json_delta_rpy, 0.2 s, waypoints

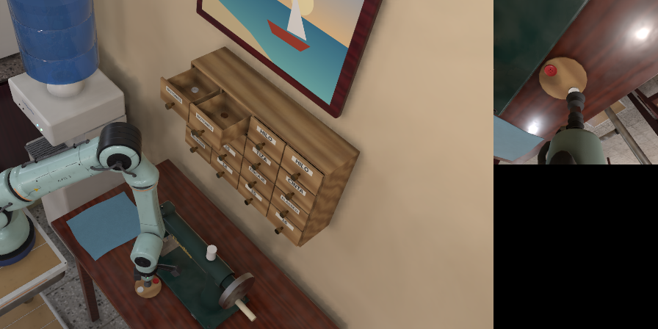R 548 -364 60, 0 0 -100, -55 -83 0, 40. Camera 100 -1039 1567, 52 42 -74, 73 -67 13

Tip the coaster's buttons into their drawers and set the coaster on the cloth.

{"arm": {"position": {"x": 0.1, "y": -5.1, "z": -32.3}, "rotation": {"roll": -0.1, "pitch": -0.1, "yaw": 0.0}}}
